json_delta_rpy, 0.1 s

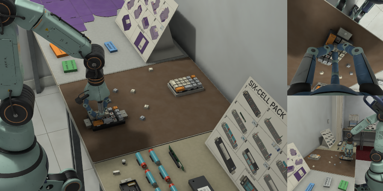R 251 -66 50, 0 -1 -100, 3 100 -1, 13, tips 0 -13 146, 13 7 147, -13 8 147. Base. Camera -119 -1418 1199, 30 74 -61, 93 -37 1

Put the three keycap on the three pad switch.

{"arm": {"position": {"x": 0.2, "y": -1.0, "z": -1.0}, "grip": 0.00}}
